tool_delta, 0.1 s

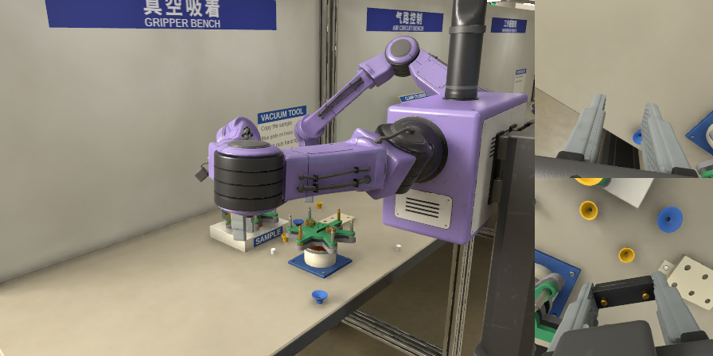R 117 442 1285, -1 100 0, 11 0 99, 55. L -64 388 894, 0 100 0, 32 0 95, 37. Base. Camera 585, -1 29 96, 100 3 0

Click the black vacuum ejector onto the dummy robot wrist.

R488442473501499525490 L500500500500500500500 B500500500
